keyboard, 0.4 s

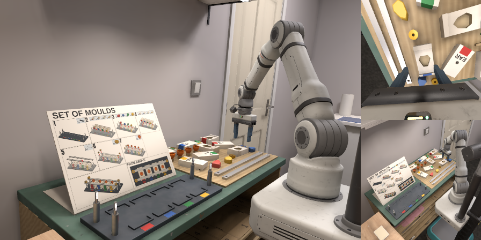R 326 312 1289, 0 100 -1, -68 1 74, 67. Base. Camera 1286, 1 18 98, 100 -6 0

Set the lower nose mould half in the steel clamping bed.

> a9 f28 w5 q4
